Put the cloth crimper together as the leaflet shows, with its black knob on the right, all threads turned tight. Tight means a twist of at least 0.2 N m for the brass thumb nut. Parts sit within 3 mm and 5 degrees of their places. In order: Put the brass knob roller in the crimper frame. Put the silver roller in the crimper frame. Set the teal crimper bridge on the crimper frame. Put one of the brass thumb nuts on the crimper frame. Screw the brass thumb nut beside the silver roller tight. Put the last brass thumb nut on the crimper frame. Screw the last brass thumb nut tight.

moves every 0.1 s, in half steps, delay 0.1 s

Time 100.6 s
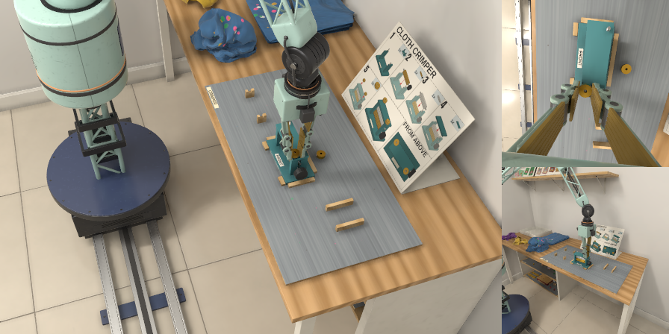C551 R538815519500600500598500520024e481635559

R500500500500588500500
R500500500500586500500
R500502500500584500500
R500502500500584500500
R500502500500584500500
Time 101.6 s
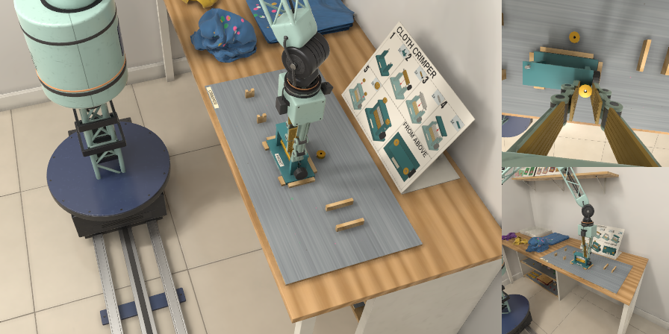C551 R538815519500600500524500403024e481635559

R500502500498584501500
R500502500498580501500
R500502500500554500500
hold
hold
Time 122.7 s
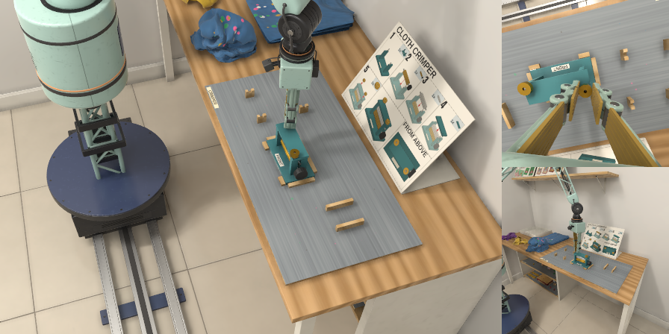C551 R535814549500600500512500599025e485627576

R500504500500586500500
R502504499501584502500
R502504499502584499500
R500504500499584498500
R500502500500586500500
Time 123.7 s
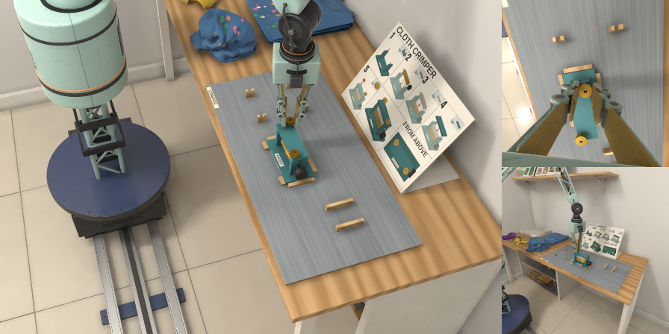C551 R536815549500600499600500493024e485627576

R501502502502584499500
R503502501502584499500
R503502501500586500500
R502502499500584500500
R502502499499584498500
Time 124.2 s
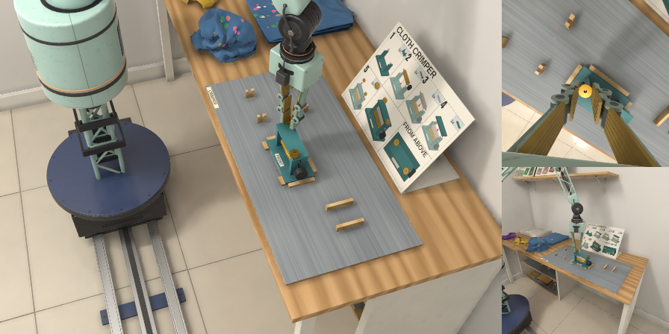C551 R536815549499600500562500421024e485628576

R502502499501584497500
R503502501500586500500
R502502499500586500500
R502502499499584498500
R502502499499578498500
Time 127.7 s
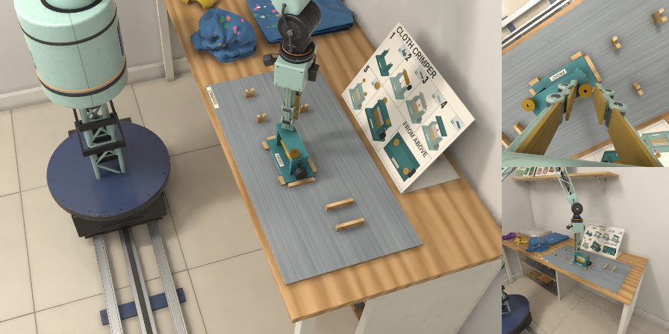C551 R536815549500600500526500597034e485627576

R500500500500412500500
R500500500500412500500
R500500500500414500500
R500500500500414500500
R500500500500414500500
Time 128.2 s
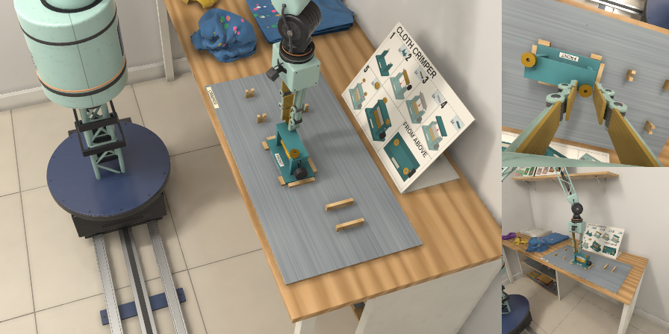C551 R536815549500600500450500587034e485627576

R500500500500412500500
R500500500500412500500
R500500500500414500500
R500500500499414498500
R500500500499414498500
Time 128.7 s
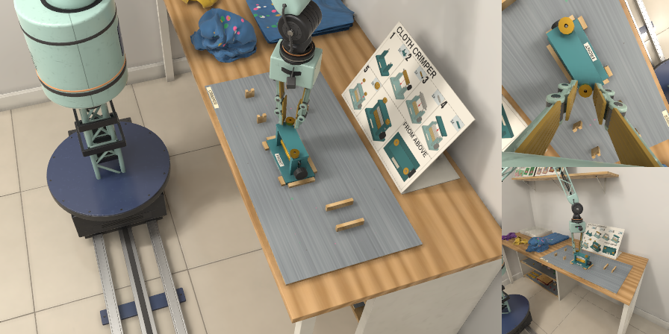C551 R536815549500600500404500527034e485627576

R500500500500412500500
R500500500500412500500
R500500500500414500500
R500500500500414500500
R500500500500412500500
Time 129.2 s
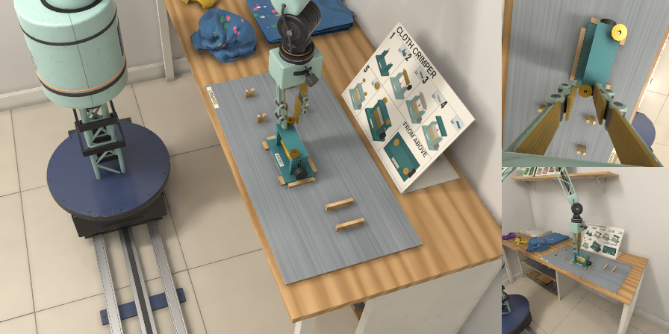C551 R536815549500600500413500451034e485627576

R500500500500430500500
R500498500500464500500
R500500500
hold
hold
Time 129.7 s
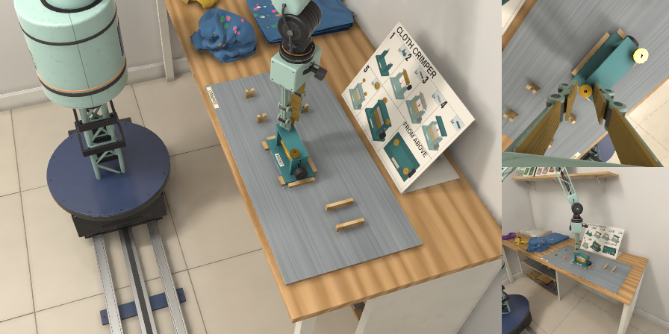C551 R536815549500600500439500421034e485627576

R500500500500502500466
R500500500500504500500
R500500500500510500500
R500500500500518500500
R500500500500544500500
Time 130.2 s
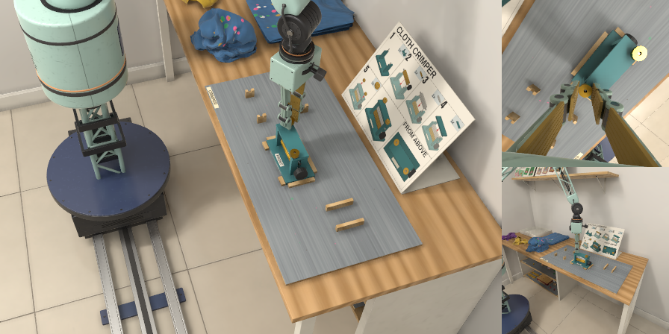C551 R536815549500600500433500425026e485627576

R500500500500568500500
R500500500500582500500
R500500500500584500500
R500500500500584500500
R500500500500584500500
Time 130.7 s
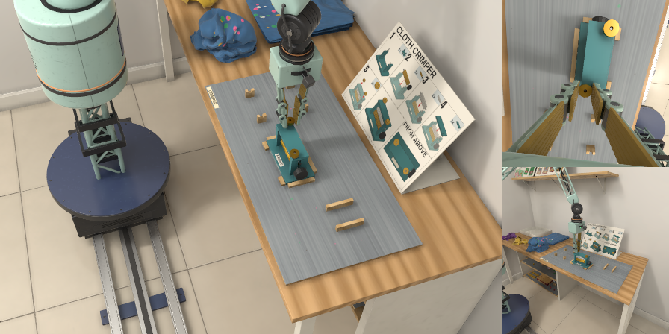C551 R536815549500600500403500477025e485627576

R500500500500584500500
R500500500500584500500
R500500500500584500500
R500500500500584500500
R500500500500584500500
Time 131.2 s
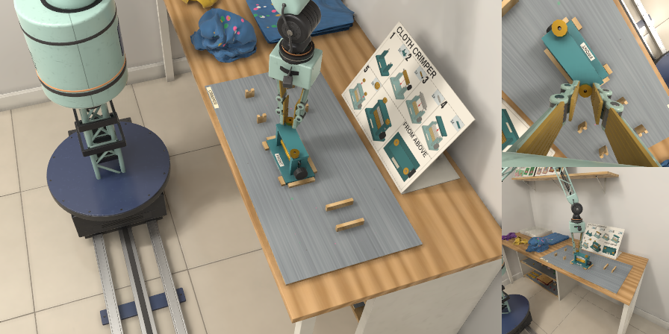C551 R536815549500600500413500550025e485627576

R500500500500584500500
R500500500500584500500
R500500500500584500500
R500500500500586500500
R500500500500584500500
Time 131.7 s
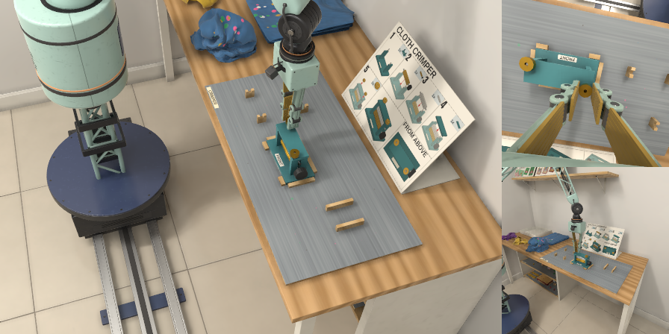C551 R536815549500600499479501598025e485627576

R500500500501584497500
R500500500499584498500
R500500500500584500500
R500500500501584502500
R500500500502584499500
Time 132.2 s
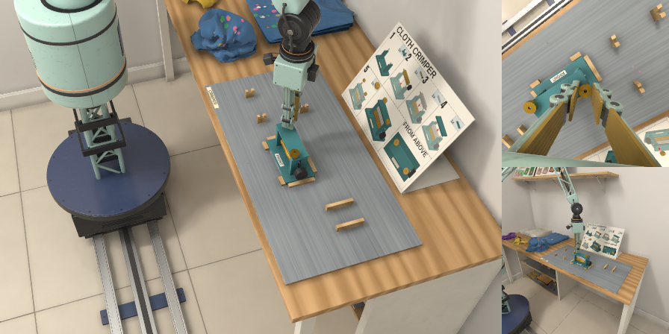C551 R536815549499600499545501589025e485627576

R500500500499584498500
R500500500500584500500
R500498500501584502500
R500498500502586499500
R500498500499586498500
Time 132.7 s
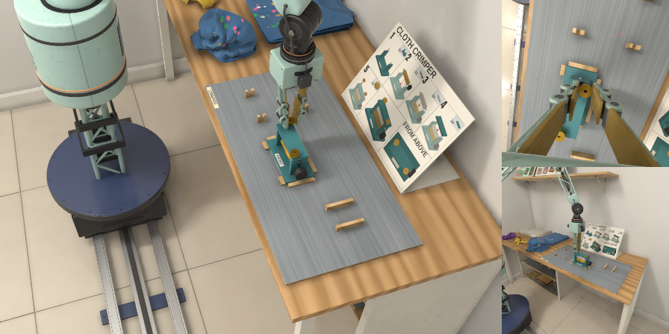C551 R536815549499600500594501535025e485628576

R500498500499586498500
R500498500500586500500
R500498500502586499500
R500498500500588500500
R500498500500588500500
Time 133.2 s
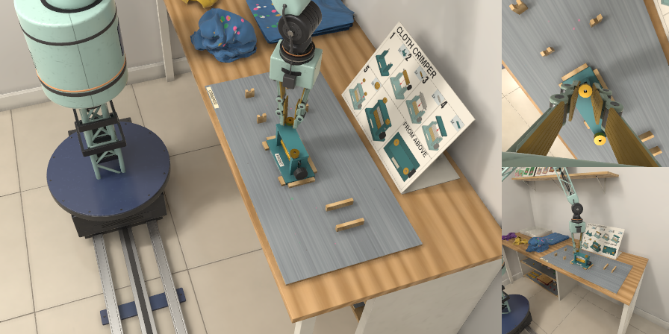C551 R536815549500600500591500459025e485627576

R500498500500588500500
R500498500501588497500
R500498500500588500500
R500498500498586501500
R500498500500586500500
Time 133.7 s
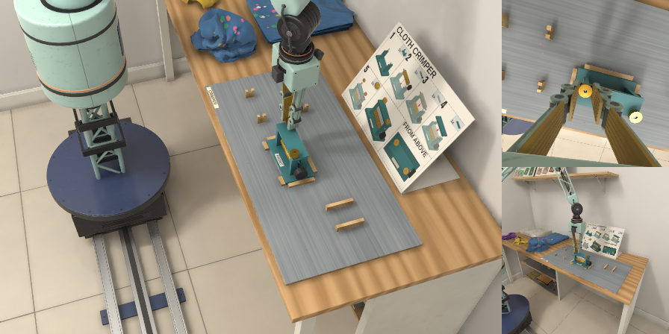C551 R536815549500600500535500406025e485627576

R500498500501588497500
R500498500501588497500
R502498499499570503500
R502498499501536502500
hold
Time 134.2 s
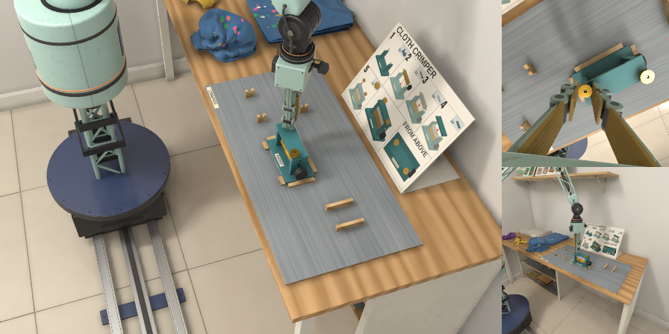C551 R536815549499600500467500406025e485628576

R500498500
hold
R500498500500498500510
R500498500500498500508
R500498500500494500500
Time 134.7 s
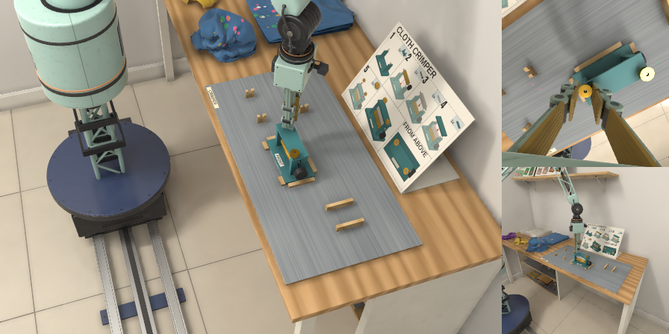C551 R536815549500600500466500406030e485627576

R500500500500488500500
R500500500500470500500
R500500500500442500500
R500500500500420500500
R500500500500412500500
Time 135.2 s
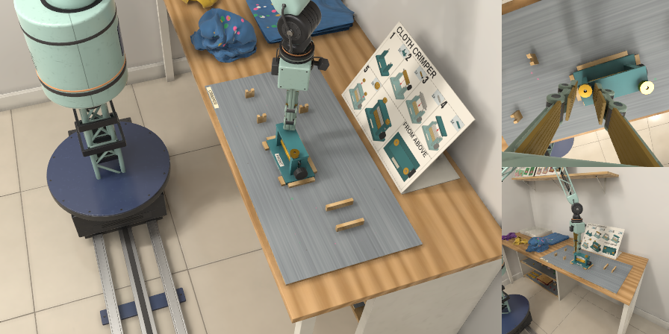C551 R536815549500600500496500400034e485627576

R500500500500412500500
R500500500498414501500
R500500500498414501500
R500500500500416500500
R500500500500416500500
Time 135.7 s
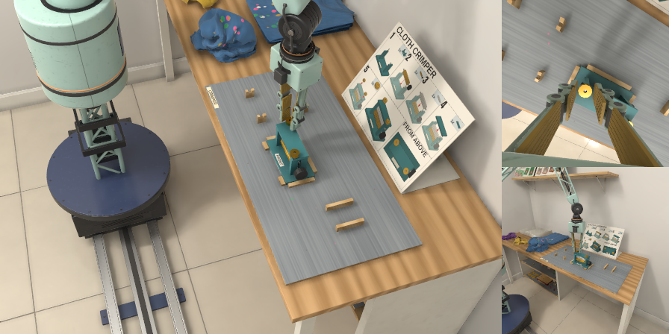C551 R536815549500600499568500426034e485627576

R500500500500416500500
R500500500500416500500
R499500498500416500500
R500500500500416500500
R501500502500416500500
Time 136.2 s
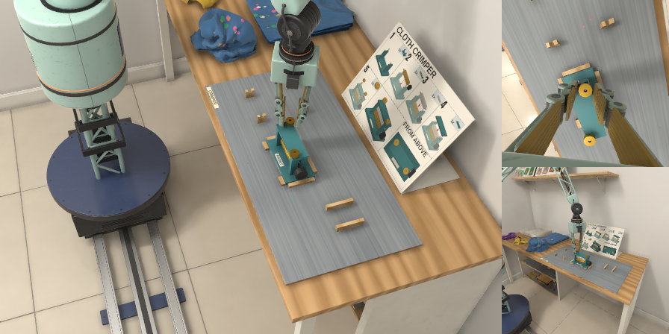C551 R536815548500600500600500492034e485627576

R500500500500416500500
R500500500500416500500
R500500500498416501500
R500500500498416501500
R500500500501416502500
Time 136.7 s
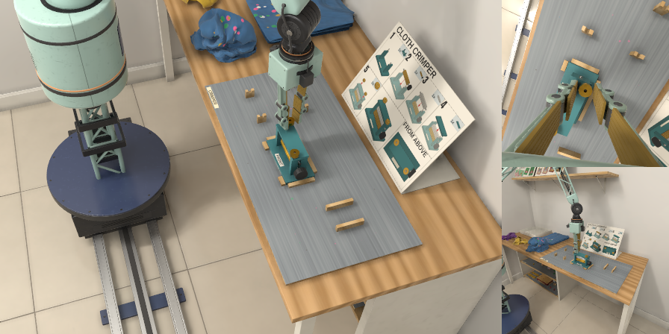C551 R536815549500600499573500568034e485627576

R500500500501416502500
R500500500500416500500
R500500500500416500500
R500500500500416500500
R500500500500416500500
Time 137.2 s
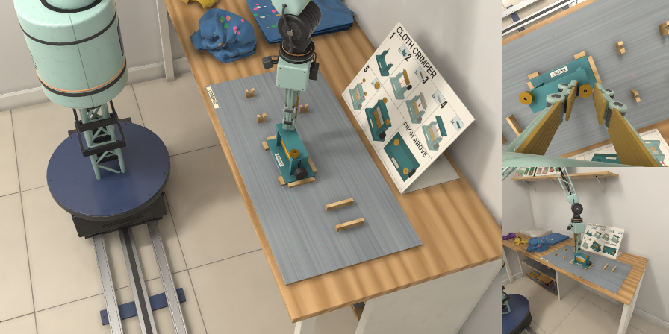C551 R536815549500600500513500599034e485627576

R500500500500416500500
R500500500500416500500
R500500500500416500500
R500500500500416500500
R500500500500416500500
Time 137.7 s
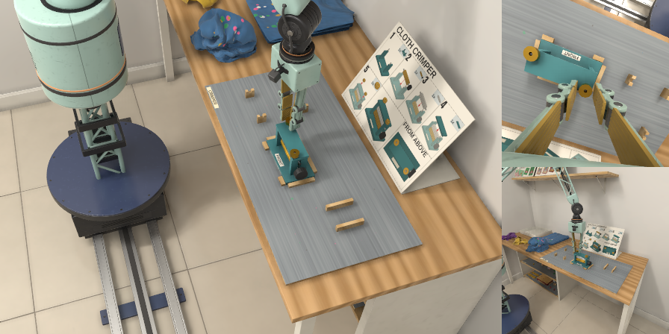C551 R536815549500600500442500581034e485627576

R500500500500416500500
R500500500500416500500
R500500500500416500500
R500500500500416500500
R500500500500416500500
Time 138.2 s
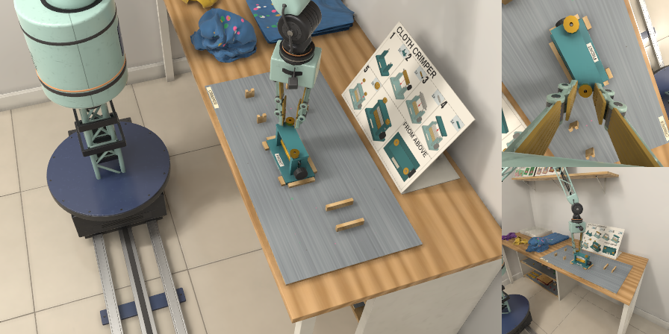C551 R536815549500600500402500519034e485627576

R500500500500416500500
R500500500500416500500
R500500500500416500500
R500500500500416500500
R500500500500418500500
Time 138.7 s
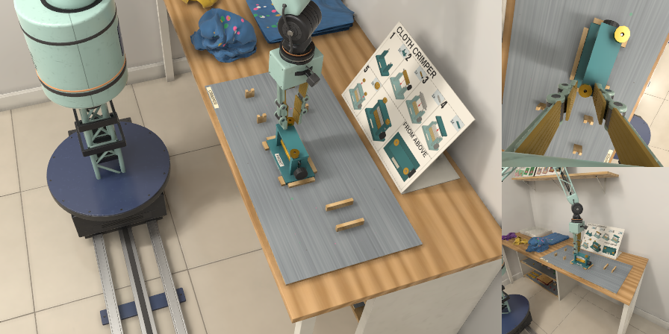C551 R536815549500600500415500447034e485627576

R500500500500440500500
hold
hold
hold
R500500500500502500466
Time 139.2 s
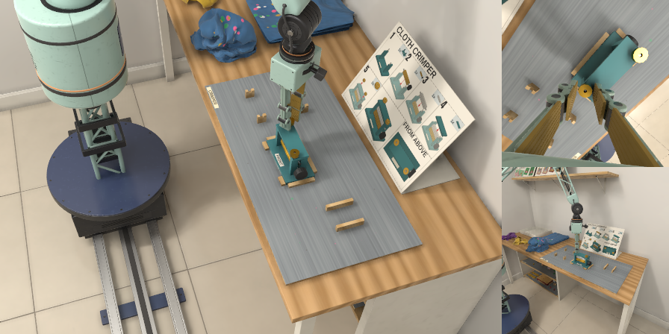C551 R536815549500600500438500421034e485627576

hold
R500498500500508500500
R500498500500518500500
R500498500500544500500
R500498500500570500500
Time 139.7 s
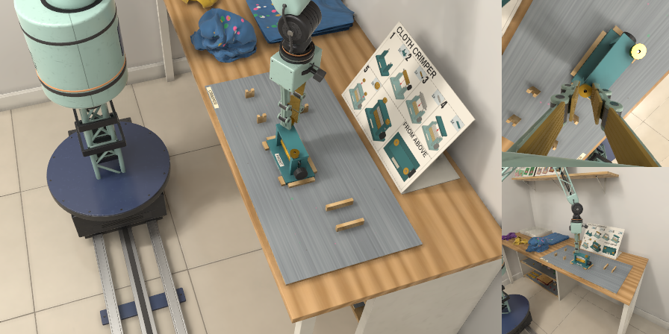C551 R536815549500600500431500428024e485627576

R500498500500586500500
R500498500500588500500
R500498500499588498500
R500498500499586498500
R500498500500588500500
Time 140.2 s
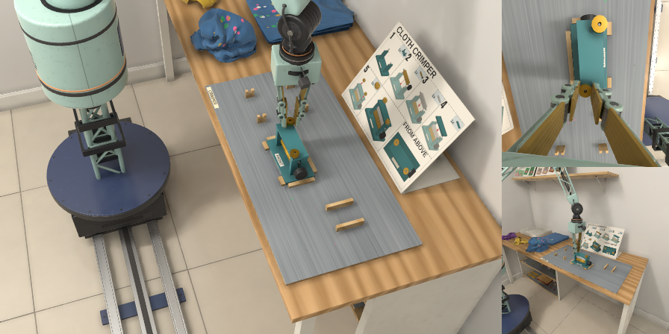C551 R536815549500600500400500495024e485627576

R500498500502588499500
R500498500502586499500
R500498500500584500500
R500498500500582500500
R500498500500582500500
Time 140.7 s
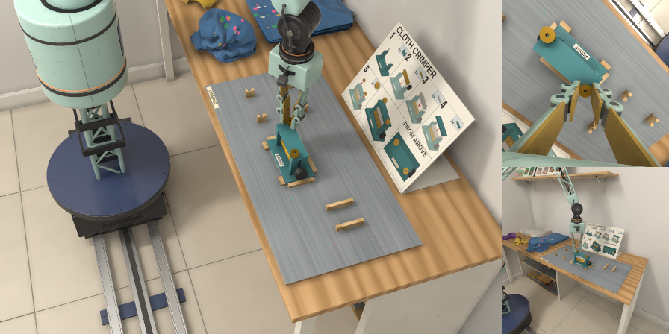C551 R536815549500600500425500566024e485627576

R500498500500584500500
R500498500500586500500
R500498500500584500500
R500498500500584500500
R500498500500584500500
